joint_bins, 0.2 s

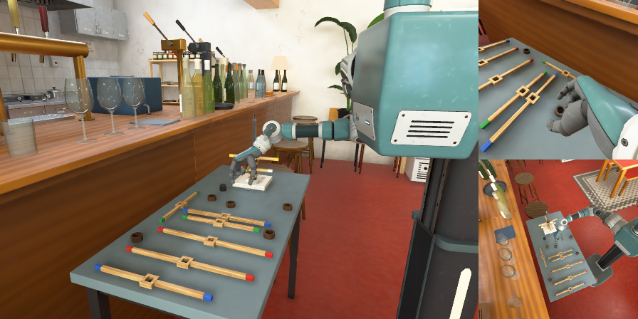R joints -31 52 26 98 91 -53 -17, 388 -413 841, 1 42 -91, 100 3 3, 30, tips 15 15 124, 15 78 125, 7 43 74, -10 40 66, -22 39 60. Torso joints 733. Base. Camera 264 592 1215, 13 -95 -28, -99 -13 1

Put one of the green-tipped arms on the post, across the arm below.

165 131 85 122 122 127 124 81 128 128 128 128 128 128 128 128 128 128 128 128 128 128 128 128 128 128 128
